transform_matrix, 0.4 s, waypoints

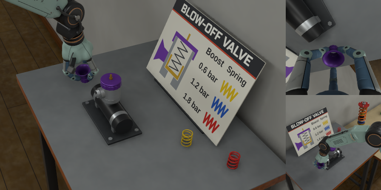R 604 154 76, 21 8 -97, -38 92 0, 25, tips 0 -21 145, 18 10 145, -17 10 145. Base. Camera 154 -800 857, 45 63 -63, 83 -55 5
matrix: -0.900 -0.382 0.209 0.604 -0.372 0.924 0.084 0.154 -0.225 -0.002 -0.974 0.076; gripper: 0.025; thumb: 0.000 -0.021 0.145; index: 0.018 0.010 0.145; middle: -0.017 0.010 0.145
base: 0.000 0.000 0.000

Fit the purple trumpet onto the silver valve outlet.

matrix: -0.704 -0.374 0.604 0.554 -0.385 0.915 0.118 0.107 -0.597 -0.149 -0.788 0.085; gripper: 0.011; thumb: 0.000 0.001 0.133; index: -0.009 -0.007 0.126; middle: 0.010 -0.005 0.126
